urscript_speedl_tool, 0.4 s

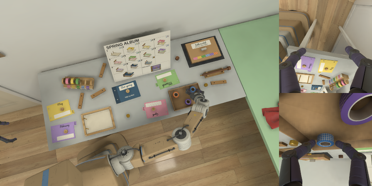R 386 1238 331, 2 79 61, -100 0 4, 46, tips 0 -32 146, 0 31 147. L -772 1137 42, 19 97 13, -54 -1 84, 94, tips 0 56 146, 0 -55 147. Base. Camera 1264, 1 97 24, 100 -1 0

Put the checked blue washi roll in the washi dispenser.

speedl(in_tool([0.004, -0.002, 0.005, 0.00, 0.00, 0.00]), a=5) # right
rq_move(206) # right
set_thumb([0.000, 0.003, 0.000]) # right
set_index([0.000, -0.002, 0.000]) # right
speedl(in_tool([0.000, 0.000, 0.000, 0.00, 0.00, 0.00]), a=5) # left
rq_move(64) # left
set_thumb([0.000, 0.000, 0.000]) # left
set_index([0.000, 0.000, 0.000]) # left
set_base([0.000, 0.000, 0.000])
